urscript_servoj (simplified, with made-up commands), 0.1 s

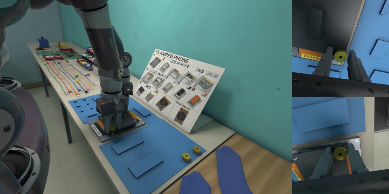R joints -31 21 36 101 0 23 -58, 355 -9 45, 0 0 -100, -100 2 0, 35. L joints -13 31 30 87 0 32 16, 461 98 44, 0 0 -100, -6 100 0, 35. Torso joints 677. Base. Camera 137 -439 421, 58 67 -46, 78 -62 8
right: servoj([-0.5464, 0.3584, 0.6253, 1.7591, 0.0072, 0.3986, -1.0122])
right: rq_move(160)
left: servoj([-0.2237, 0.5367, 0.5323, 1.5130, 0.0009, 0.5590, 0.2824])
left: rq_move(161)
set_torso([0.677])
set_base([0.000, 0.000, 0.0000])

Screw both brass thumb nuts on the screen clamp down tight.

right: servoj([-0.5493, 0.3559, 0.6267, 1.7610, 0.0005, 0.3948, -1.2098])
right: rq_move(255)
left: servoj([-0.2251, 0.5367, 0.5321, 1.5128, 0.0019, 0.5602, 0.4893])
left: rq_move(255)
set_base([0.000, 0.000, 0.0001])
